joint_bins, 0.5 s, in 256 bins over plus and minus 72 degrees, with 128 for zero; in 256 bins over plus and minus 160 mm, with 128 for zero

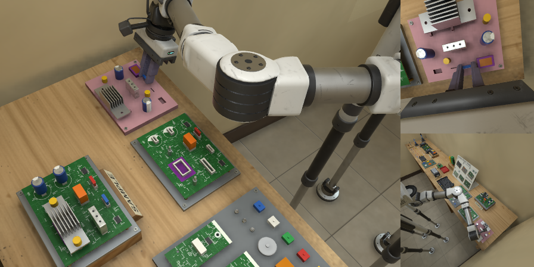R joints 26 93 101 89 103 86 -114, 505 -527 20, 31 -1 -95, -4 -100 0, 18. Torso joints 599. Base. Camera 902 83 758, -42 -42 -80, -77 64 7

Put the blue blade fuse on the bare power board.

107 136 122 157 123 132 122 18 128 128 128 128
